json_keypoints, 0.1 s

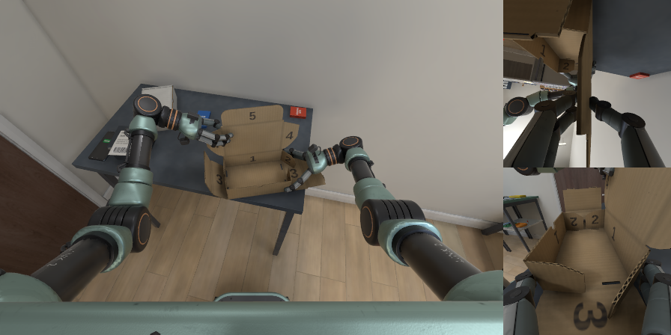R 553 -112 808, -12 93 -35, 99 13 0, 126, tips 0 -73 144, 12 74 144, -12 74 144. L 600 76 938, 3 -89 -45, 100 6 -6, 0, tips 0 9 144, 12 -6 146, -12 -4 147. Base. Head 0 55. Camera 126 0 1444, 57 0 -82, 0 -100 0
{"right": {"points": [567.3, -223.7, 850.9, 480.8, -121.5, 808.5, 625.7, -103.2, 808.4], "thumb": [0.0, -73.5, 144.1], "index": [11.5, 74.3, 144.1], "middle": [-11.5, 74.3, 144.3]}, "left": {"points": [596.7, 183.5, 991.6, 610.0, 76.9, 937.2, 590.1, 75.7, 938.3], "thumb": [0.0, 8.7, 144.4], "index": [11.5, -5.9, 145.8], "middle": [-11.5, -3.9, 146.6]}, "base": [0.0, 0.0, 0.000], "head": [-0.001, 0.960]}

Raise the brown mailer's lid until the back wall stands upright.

{"right": {"points": [568.1, -224.8, 850.6, 485.4, -122.8, 808.9, 619.3, -103.9, 809.0], "thumb": [0.0, -57.0, 150.3], "index": [11.5, 57.0, 151.3], "middle": [-11.5, 57.1, 151.0]}, "left": {"points": [591.9, 182.5, 992.6, 605.4, 75.9, 938.1, 585.5, 74.7, 939.2], "thumb": [0.0, -17.2, 129.4], "index": [11.5, 15.2, 134.5], "middle": [-11.5, 19.2, 133.4]}, "base": [0.0, -0.1, 0.000], "head": [0.000, 0.960]}
